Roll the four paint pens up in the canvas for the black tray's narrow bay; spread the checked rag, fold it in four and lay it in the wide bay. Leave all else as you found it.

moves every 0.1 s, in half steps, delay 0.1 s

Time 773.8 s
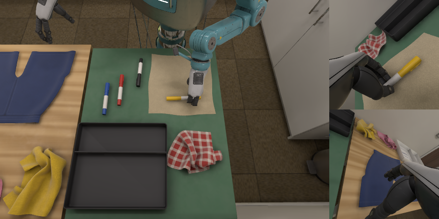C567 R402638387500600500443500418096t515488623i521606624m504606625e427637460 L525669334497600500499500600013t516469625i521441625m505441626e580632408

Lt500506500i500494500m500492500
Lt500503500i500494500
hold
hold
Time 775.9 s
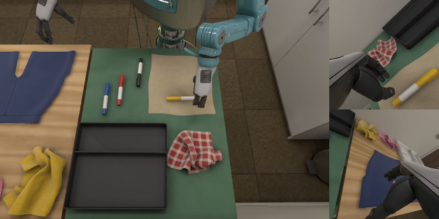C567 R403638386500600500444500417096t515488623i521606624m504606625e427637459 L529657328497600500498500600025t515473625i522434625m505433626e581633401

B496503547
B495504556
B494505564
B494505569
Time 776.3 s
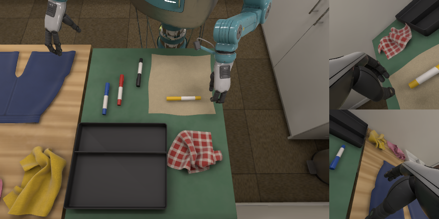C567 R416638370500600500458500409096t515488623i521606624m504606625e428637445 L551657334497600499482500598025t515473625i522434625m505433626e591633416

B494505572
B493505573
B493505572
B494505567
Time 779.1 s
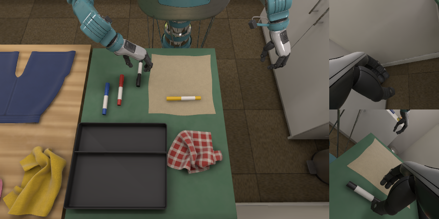C567 R474660363500600499599500489043t515517624i521574625m504576625e418629423 L602657367497600498441500580025t515473625i522434625m505433626e601633456

hold
hold
hold
R500508500t500503500i500498500m500498500
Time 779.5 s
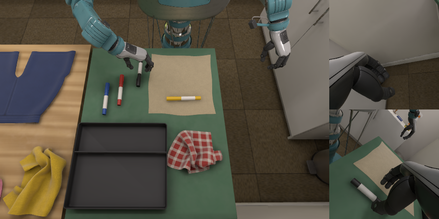C567 R474661364500600499600500498045t515517624i521577625m504577625e418628422 L602657367497600498441500580025t515473625i522434625m505433626e601633456

R502518501502502501500t500505500i500496500m500496500
R501530503502504501500e511510513
R501534503500506500500t500504500i500496500m500496500
R499530502t500503500i500498500m500499500
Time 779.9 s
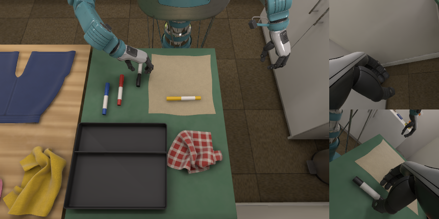C567 R474666364500600500600500496038t515521624i521573625m504574625e419629423 L602657367497600498441500580025t515473625i522434625m505433626e601633456

R500522500t500500501m500499500
R500512500t500502500i500499500
Rt500508498i500494499m500497499
Rt500502499i500499500m500500501
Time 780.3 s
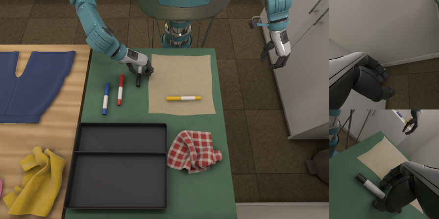C567 R474670364500600500600500495035t515522624i521571625m504572625e420630425 L602657367497600498441500580025t515473625i522434625m505433626e601633456

R500500500t500505499i500498500m500499500
Rt501508499i500496500m500497500
Rt500501501i500497500m500496500
Rt499500501i500497500m500496500
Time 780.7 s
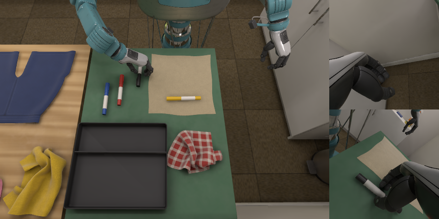C567 R474670364500600500600500495023t516530623i521567625m504570625e420630425 L602657367497600498441500580025t515473625i522434625m505433626e601633456

Rt499499502i500497501m500496501
Rt499502501m500496501
Rt500504500i500496500m500495500
Rt500506500i500494500m500494500
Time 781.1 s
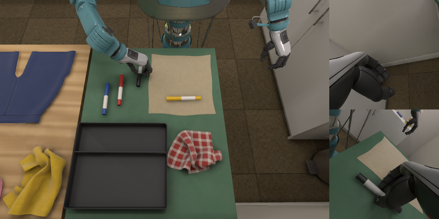C567 R474670364500600500600500495020t515529625i521564626m504565626e420630425 L602657367497600498441500580025t515473625i522434625m505433626e601633456

R500498500t500506500i500494500m500494500
R500492500t500505500i500495500m500495500
R500480500t500500499i500499500
R500466500t501508497i500495498m500498498
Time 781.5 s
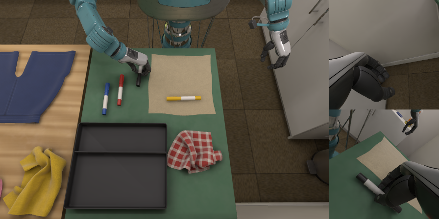C567 R474669364500600500600500495012t515533625i521560626m504560626e420630425 L602657367497600498441500580025t515473625i522434625m505433626e601633456

R500460500t501514495i499492497m500497498
R500460500t502519494i499489496m500496498
R500470500m500495498
R500486500t502516495
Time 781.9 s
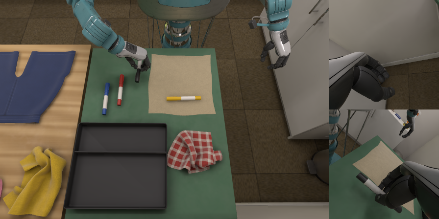C567 R474660364500600500600500495010t515534624i521559626m504560625e418629423 L602657367497600498441500580025t515473625i522434625m505433626e601633456

hold
R500500500
hold
R508500497501508498500
R521498490501520498500
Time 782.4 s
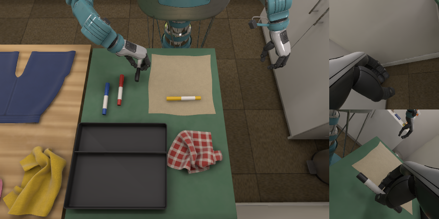C567 R474659364500600500600500494010t515534624i521559626m504559625e418628422 L602657367497600498441500580025t515473625i522434625m505433626e601633456

R537498481500534500500
R555498472499550502500e557530507
R565496471500558500500e576534510
R568496470498562499500
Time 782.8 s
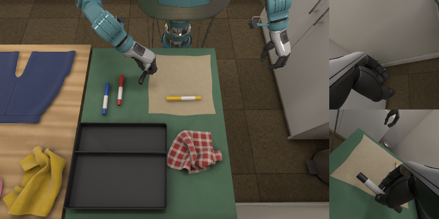C567 R485659359500600501592500460010t515534624i521559626m504559625e430634424 L602657367497600498441500580025t515473625i522434625m505433626e601633456

R567496467498562499500
R567496467500562500500e581522497
R567496467499562502500e561512482
R566498469499562502500e548504469
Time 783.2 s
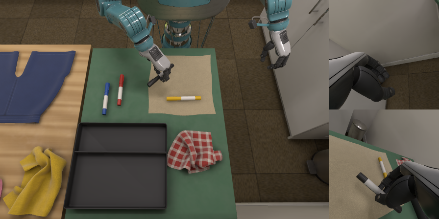C567 R498658353500600501568501427010t515534624i521559626m504559625e443638424 L602657367497600498441500580025t515473625i522434625m505433626e601633456

R566500469498562499500e547500461
R568502470498562499500e553496455
R563512470498562499500e553492451
R554526474500562500500e549488453
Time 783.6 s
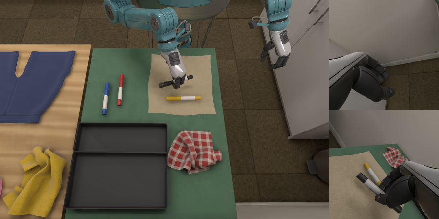C567 R513659346500600501528500404010t515534624i521559626m504559625e454638416 L602657367497600498441500580025t515473625i522434625m505433626e601633456

R537536481500548500500e535490467
R517538489498522499500e514496489
R503534495498506499500e498500504
R500526500
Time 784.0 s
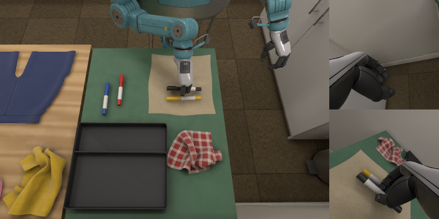C567 R519666342500600500500500400010t515534624i521559626m504559625e462637409 L602657367497600498441500580025t515473625i522434625m505433626e601633456

R500516500t500508498i500494498m500497499
R500508500t501500500i500499500m500499500
Rt500499500i500501500m500501500
Rt500499500i500502500m500502500
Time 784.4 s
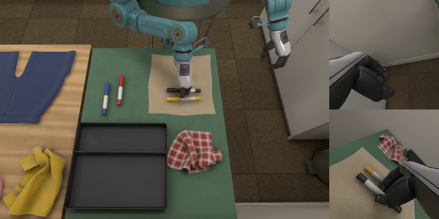C567 R519669342500600500500500400012t515533625i521559626m504560626e461637410 L602657367497600498441500580025t515473625i522434625m505433626e601633456

Rt500499500i500503500m500503500
Rt500498500i500503500m500504500
Rt500494500i500506500m500506500
Rt500495500
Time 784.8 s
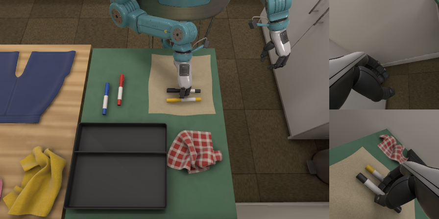C567 R519669342500600500500500400017t515531625i521563626m504563626e461637410 L602657367497600498441500580025t515473625i522434625m505433626e601633456

Rm500503500
hold
hold
hold
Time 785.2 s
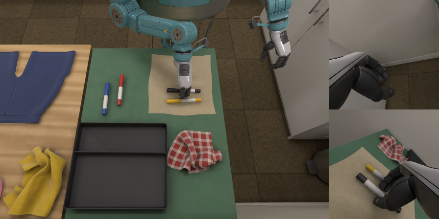C567 R519669342500600500500500400025t515527625i521567626m504567625e461637410 L602657367497600498441500580025t515473625i522434625m505433626e601633456

hold
hold
R500496500
R500490500
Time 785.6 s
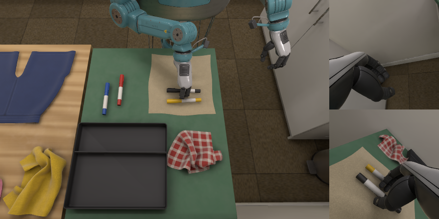C567 R519669342500600500500500400025t515527625i521567626m504567625e461637410 L602657367497600498441500580025t515473625i522434625m505433626e601633456

R500478500
R500464500
R485458499500486500500t500496500i500504500m500504500
R454458498500460500500t500490500i500509500m500510500e414488466
